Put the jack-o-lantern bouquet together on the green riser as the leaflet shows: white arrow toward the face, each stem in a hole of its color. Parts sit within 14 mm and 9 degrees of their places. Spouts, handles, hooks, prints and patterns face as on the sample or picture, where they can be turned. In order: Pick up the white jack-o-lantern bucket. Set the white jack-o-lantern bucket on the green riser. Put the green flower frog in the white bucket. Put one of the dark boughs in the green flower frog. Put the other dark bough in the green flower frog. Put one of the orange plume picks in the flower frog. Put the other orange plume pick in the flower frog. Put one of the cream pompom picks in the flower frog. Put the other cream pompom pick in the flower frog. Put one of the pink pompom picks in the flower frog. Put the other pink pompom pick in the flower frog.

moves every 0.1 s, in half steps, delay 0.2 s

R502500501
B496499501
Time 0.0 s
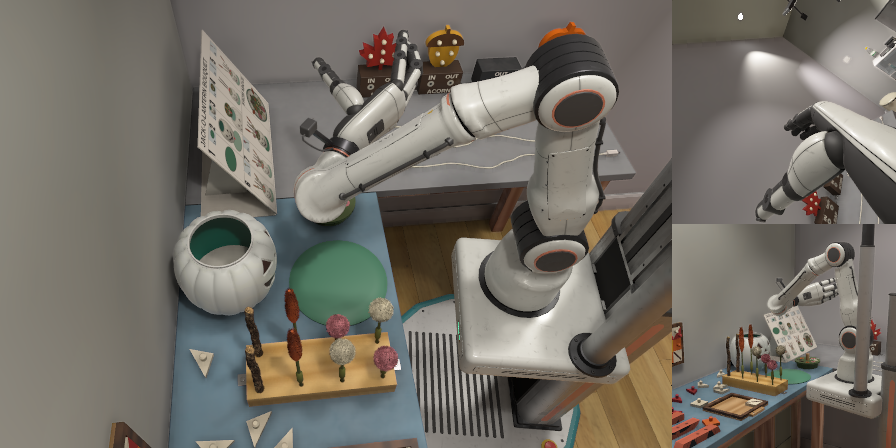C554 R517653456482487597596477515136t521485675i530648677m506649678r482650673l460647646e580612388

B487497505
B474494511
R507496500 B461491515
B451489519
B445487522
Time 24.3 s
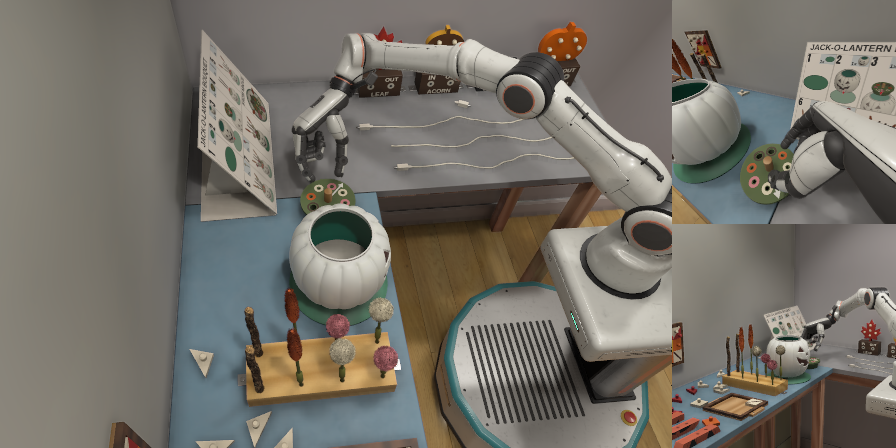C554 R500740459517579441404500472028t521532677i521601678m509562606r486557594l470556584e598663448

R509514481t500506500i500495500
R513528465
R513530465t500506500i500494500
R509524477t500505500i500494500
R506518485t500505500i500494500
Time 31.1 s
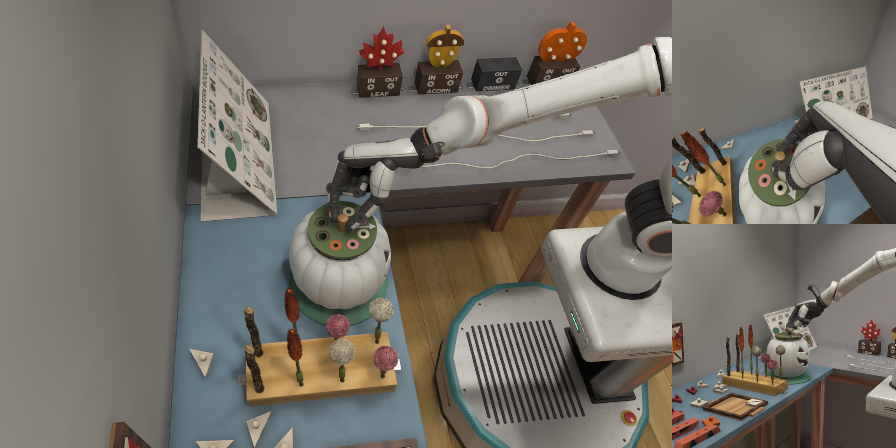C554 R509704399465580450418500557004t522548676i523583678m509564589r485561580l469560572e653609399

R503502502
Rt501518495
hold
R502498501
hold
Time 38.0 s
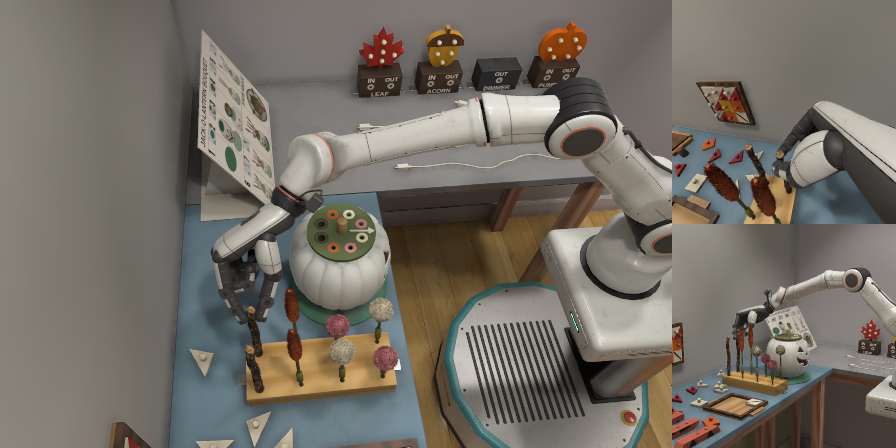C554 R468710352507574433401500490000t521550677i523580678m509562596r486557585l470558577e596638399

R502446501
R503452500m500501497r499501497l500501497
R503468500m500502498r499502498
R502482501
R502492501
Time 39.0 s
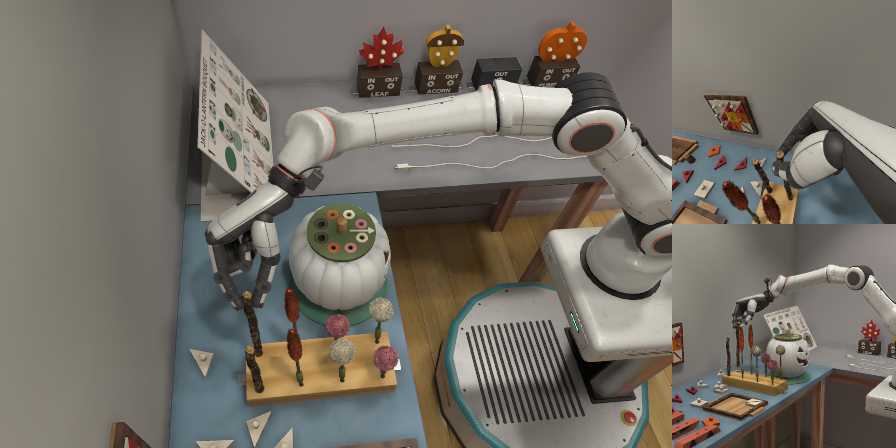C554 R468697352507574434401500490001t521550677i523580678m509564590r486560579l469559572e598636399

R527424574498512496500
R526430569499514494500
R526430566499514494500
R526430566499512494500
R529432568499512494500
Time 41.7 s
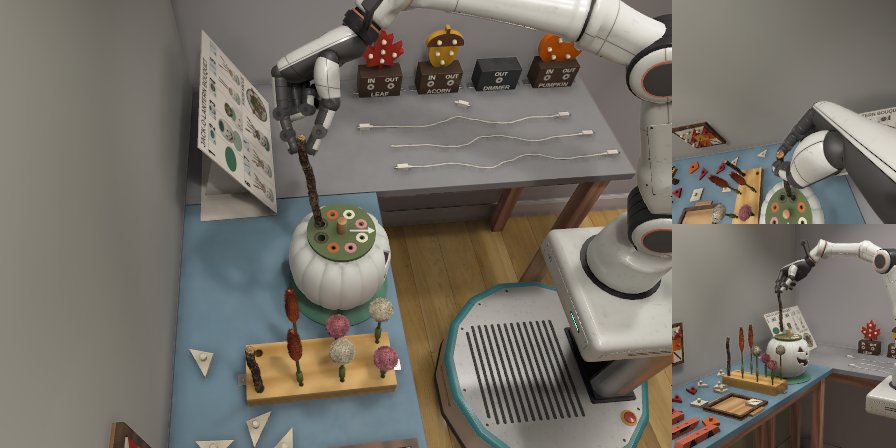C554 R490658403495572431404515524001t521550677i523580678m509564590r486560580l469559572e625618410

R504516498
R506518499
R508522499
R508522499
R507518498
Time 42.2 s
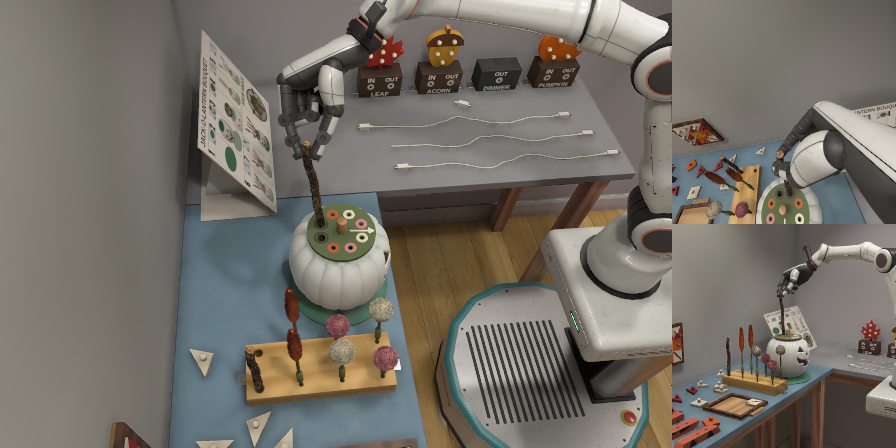C554 R492663404495572431404516524001t521550677i523580678m509564590r486560580l469559572e626617410

R504514498502500501500
R504506498
hold
hold
hold
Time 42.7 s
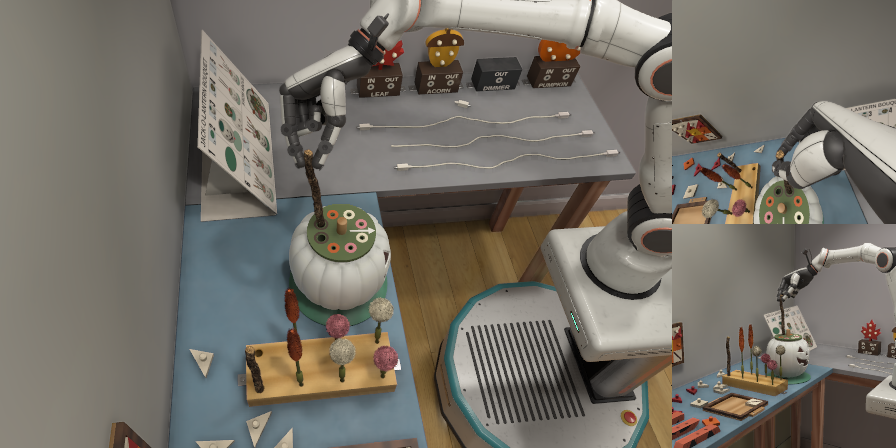C554 R492668404494573431404515524001t521550677i523580678m509564590r486560580l469559572e628617409

R503498500t501511497i501490497m500500499r500501500
R503500500t500504499i500497499m500500499
Rt500499500i500501500m500500501r500499500
Rt500499500i500501500m500500501r500499500
Rt500498500i500501500
Rt500498500i499502500
Rt500494500i499507500m500499502r500500502l500499502
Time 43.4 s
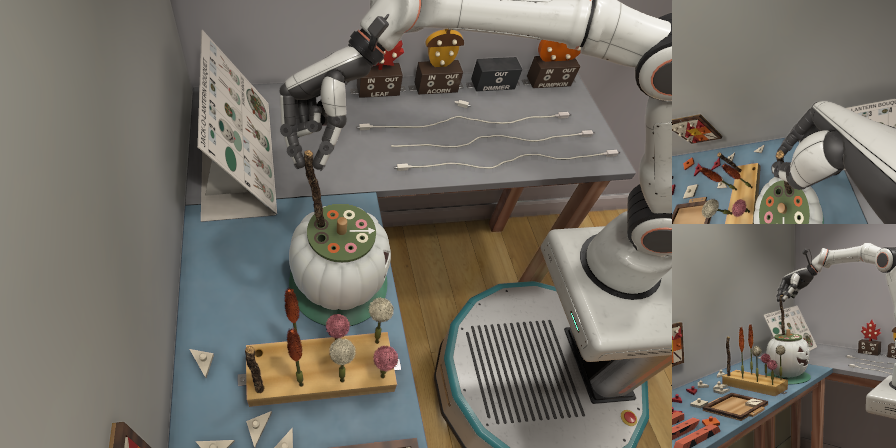C554 R492668404494573431404515524004t521548677i523582679m510564590r486559580l469559572e628617409

Rt501493500i499510500m500498507r500497504
Rt500495500m499500506r500498508l500499506
Rt500499500i499504500m499499508r500499506l502496506
Rm499501505r500500504l501498508
Rm500500503r500500503
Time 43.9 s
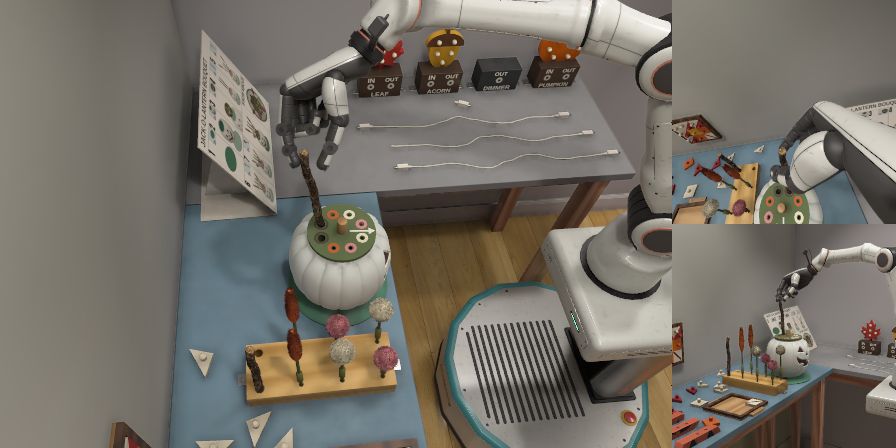C554 R492668404494573431404515524015t521541677i522591679m509563597r486557586l469558576e628617409

R503496502t500499500i500501500m500500503r500500503l500501504
R505484516t500493500i500506500m500500503r500500503l501500503
R503468527t500492500i500507500r500500503
R491452516505494504500m500500503r500500503
R476452492508488506500m500499502
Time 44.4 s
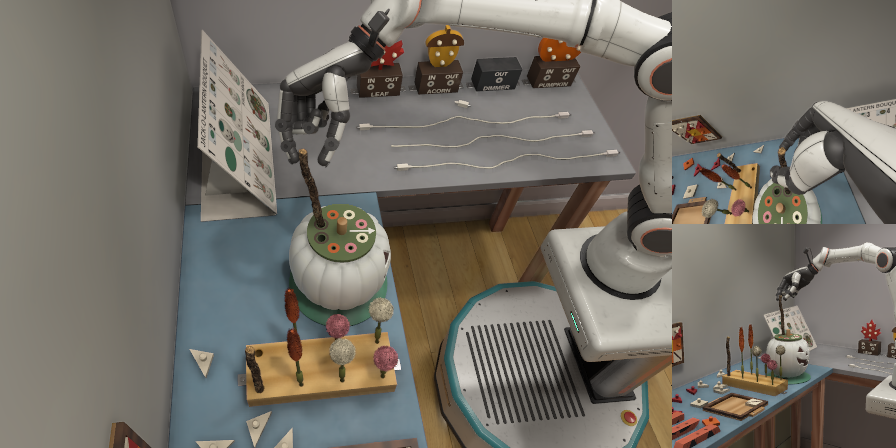C554 R493666406494572431404515524020t521538677i522595679m509563603r486557591l470556584e628617410

R464474454508486506500
R457500424505486506500i500501499
R455516405505488506500
R460522406504490505500
R464526407504492505500
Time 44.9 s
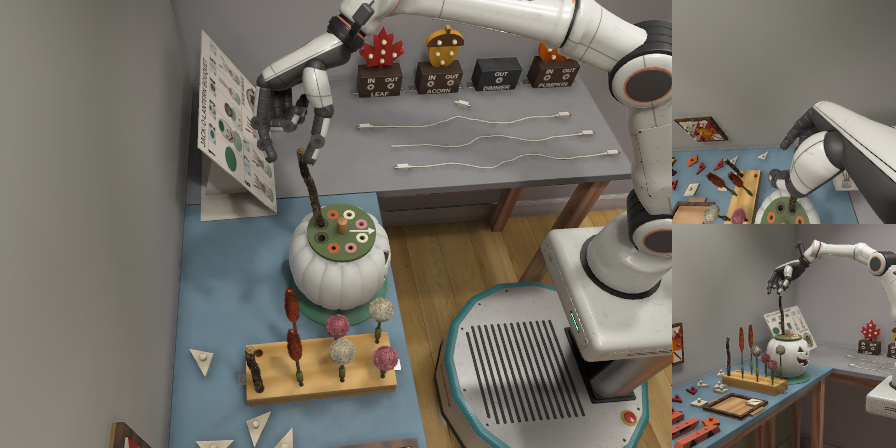C554 R484660396498577436401509514025t521534677i522598678m509562605r486557593l470556585e619621410

R464532410504492505500
R467538409504492505500
R470544412502492504500
R474550414501492506500
R477556416501492506500
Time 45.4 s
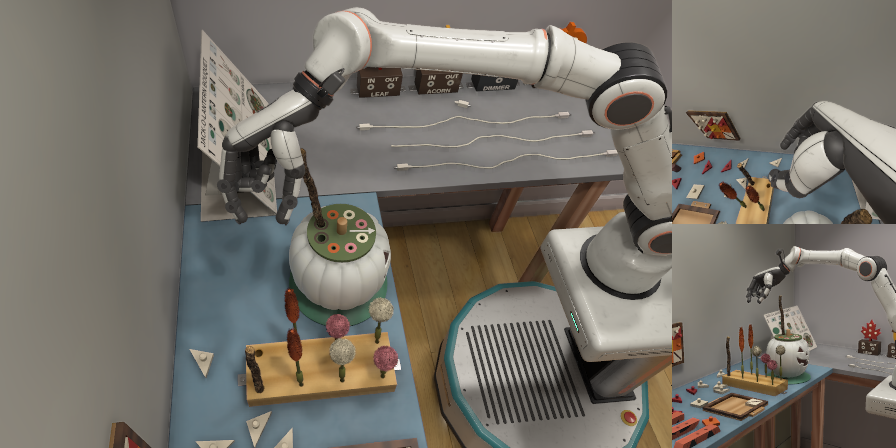C554 R474669372502580439400506505026t521534677i522599678m509562605r486557593l470556585e610626403

R485562419502492504500
R490568426501490506500
R497576433501490506500
R501578441502492504500
R504568451502494504500
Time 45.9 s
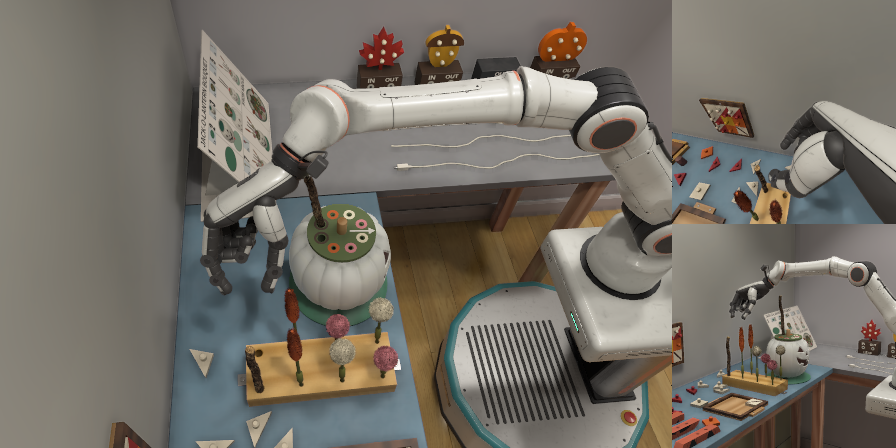C554 R469686350505581441400502495026t521534677i522599678m509562605r486557593l470556585e603631397

R503552465500496503500
R503530482500498503500
R503514492
hold
hold
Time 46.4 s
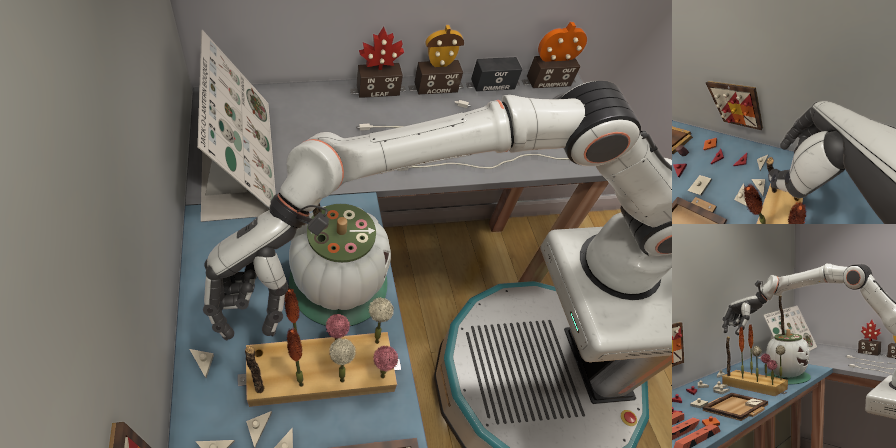C554 R469701340506582443401500490026t521533677i522599678m509562605r486557593l470556585e600634392

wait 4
R500498503
hold
R503498502
hold
R503500500t500504500i499499500
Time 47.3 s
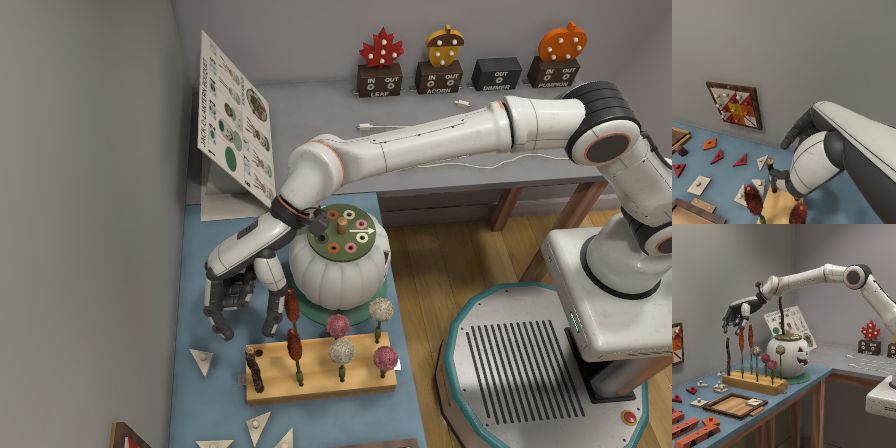C554 R469701340506582443400500490026t521533677i522599678m509562605r486557593l470556585e600634392

R504518488t500506500i499497500
R507536478
R506538475t500505500i500496500
R504528481t500505500i500496500
R504518488i500496500
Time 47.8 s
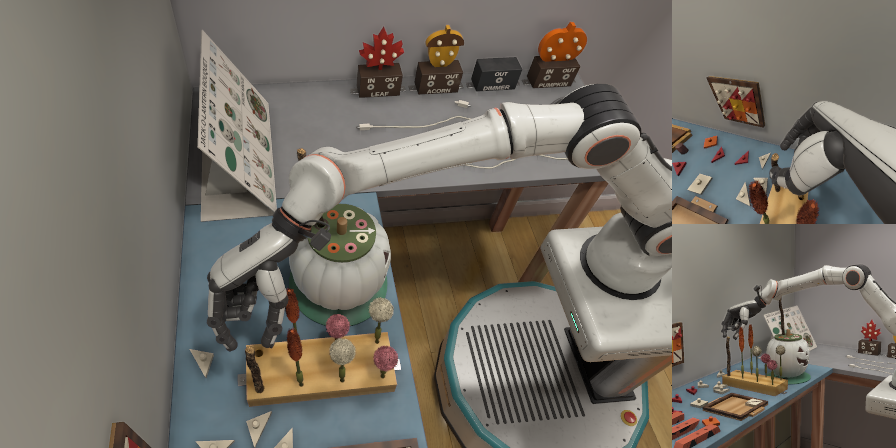C554 R470707336506582443400500490019t521539677i521597678m509562605r486557593l470556585e600635391

R503510492t500504500i500496500
Rt500504500i500495500
Rt500504500
Rt500504500i500495500
Rt500504500i501495500
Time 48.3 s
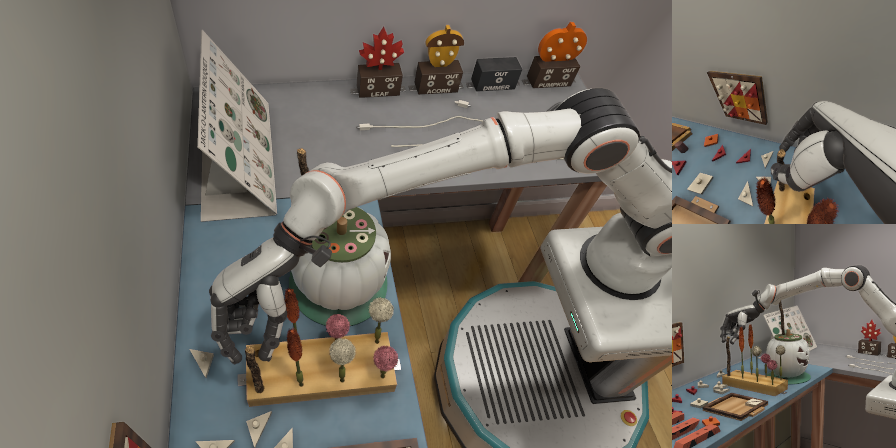C554 R470711334506582443400500490010t521545677i522591678m509562605r486557593l470556585e599635390

Rt500504500i501495500
Rt500505500i501495500
Rt500505500i500495500
Rt500502500i500498500
Rt500504498i500496498l500500499
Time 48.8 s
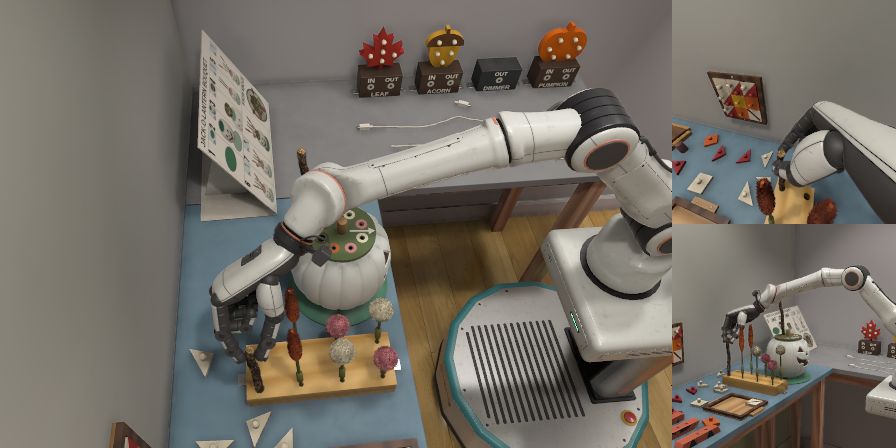C554 R470711334506582443400500490001t522551677i523585678m509562605r486557593l470556585e599635390

Rt500509497i501491497m500500496r500500496l500500496
Rt501513496i502488496l501500496
Rt501512496m500500495r500500496l501501496
Rt501512496m500500495r500500496l501501496
Ri502488496r500500496
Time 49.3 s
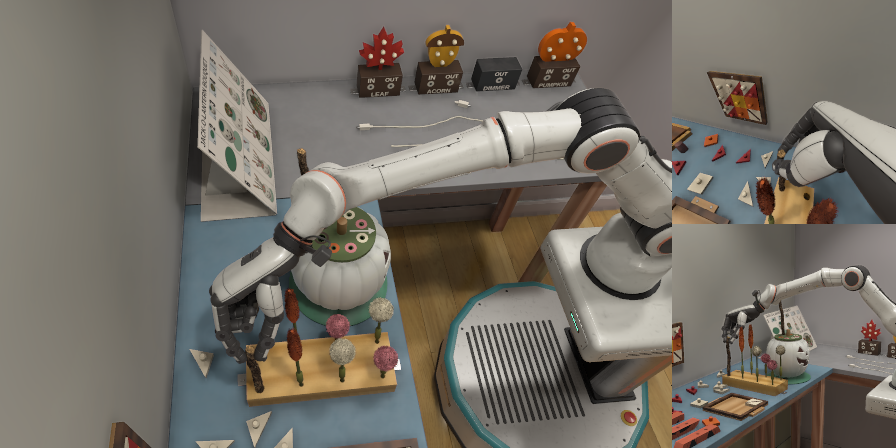C554 R470711334506582443400500490000t522553677i523583678m509562602r486557590l470556581e599635390

Rm500500496r500501496l500501497
Rm500500496r499501496l500501497
hold
R502496501m500500496r499501496l500501497
R502486501m500500496l500501497
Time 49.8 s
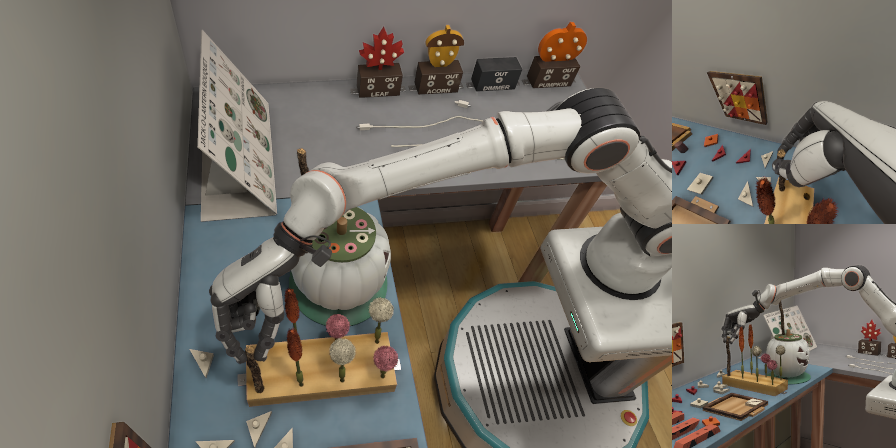C554 R470711334506582443400500490000t522553676i523583678m509563595r486558584l470558576e599635390

R502474501
R502456501m500501497r500502498l500501498
R503446502
R503450502500498500500
R502458501
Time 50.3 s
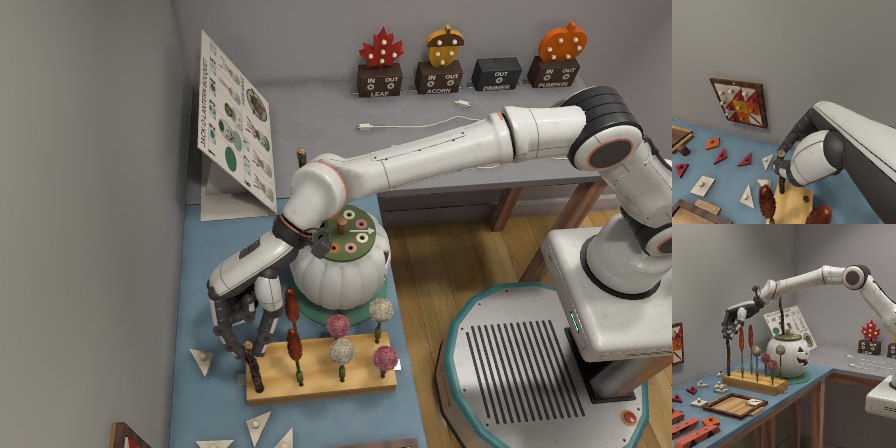C554 R470704334505582443400500490000t522553676i523583678m509563590r486559580l469559572e600634390

R502476501
R502488501
hold
hold
hold
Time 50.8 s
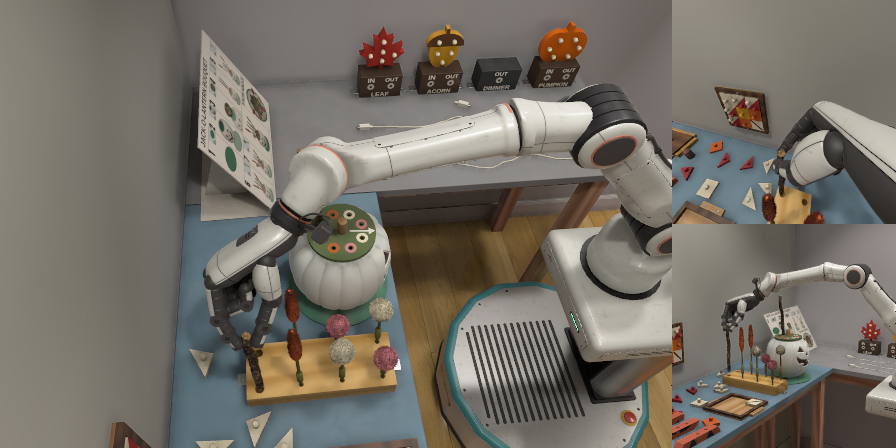C554 R470697334506582443401500490000t522553676i523583678m509564590r486560580l469560572e601634390

hold
R506476519502516497500
R509456539506530495500
R511448545506536495500
R509460541508536493500
R507464538509536494500
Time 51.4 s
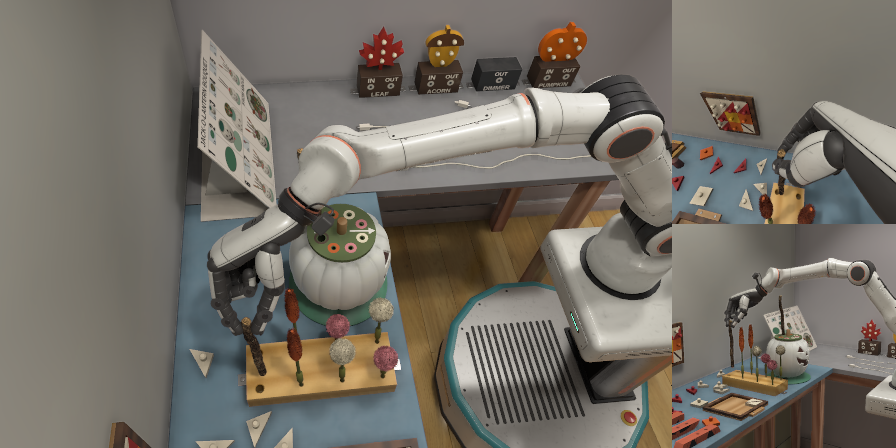C554 R470691339500583445400503504000t522553676i523583678m509564590r486560580l469560572e605630390

R508464536509536494500
R511464535508538496500
R512466534508536496500
R512468534508536496500
R511468535508536496500
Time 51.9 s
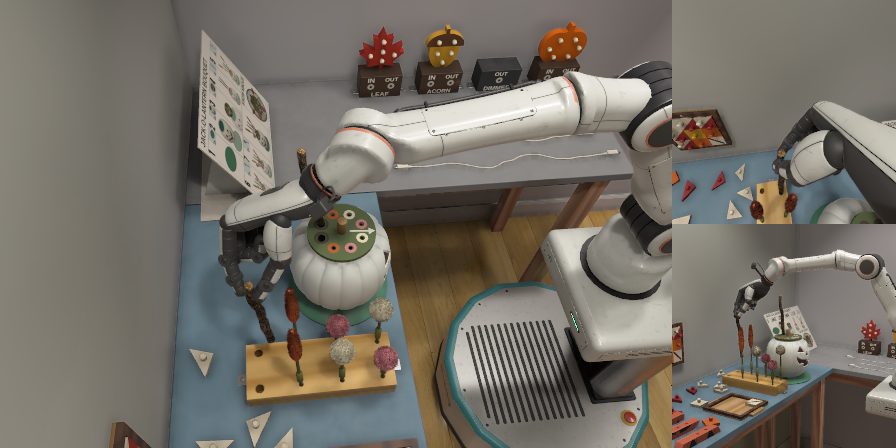C554 R472683349486587452408507538000t522553676i523583678m509564590r486560580l469560572e615623390

R516466536507536498500
R517466537507538498500
R517464537508538499500
R519464539508536499500
R521464540507536500500
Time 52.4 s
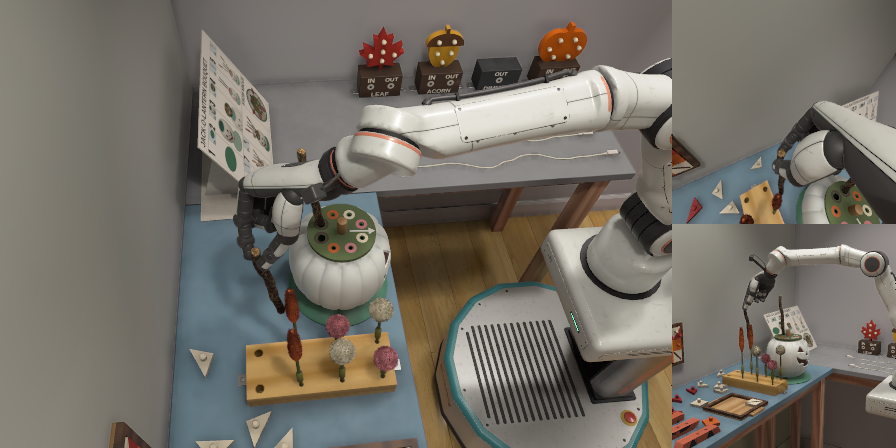C554 R474674360474589464427506568000t522553676i523583678m509564590r486560580l469560572e620620388

R521464540507538500500
R522464541507538500500
R523466539507538500500
R523466539507536500500
R523470537506536502500
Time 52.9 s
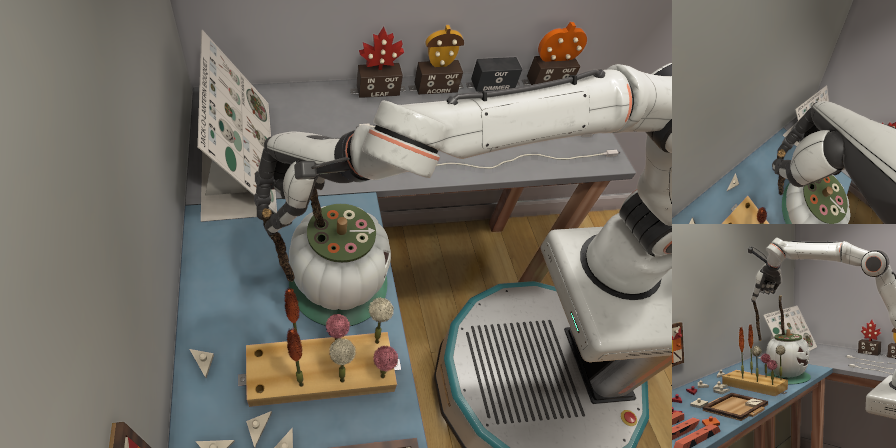C554 R479665371463591480454501589000t522553676i523583678m509564590r486560580l469560572e622620386

R523474537506538502500
R522476534506538502500
R520480530508538503500
R519486529509538501500
R516494522506536502500
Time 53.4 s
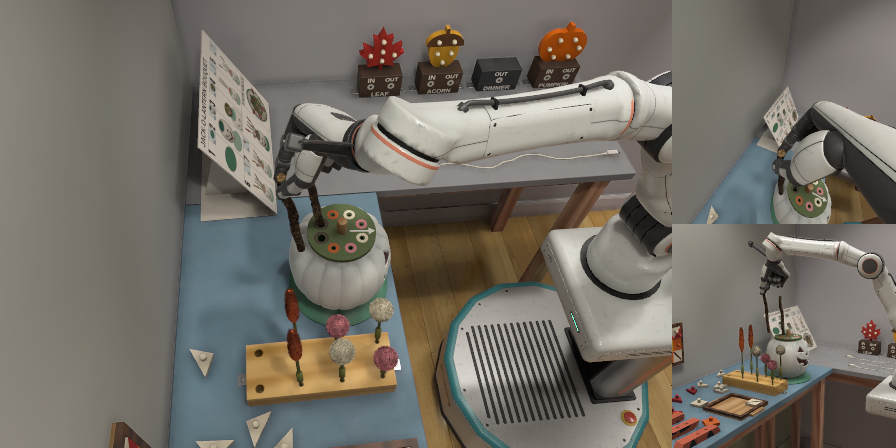C554 R484657382456590499487495599000t522553676i523583678m509564590r486560580l469560572e619622383

R514502518506536502500
R511508513504530501500
R507510508504524501500
R505508504503516500500
hold
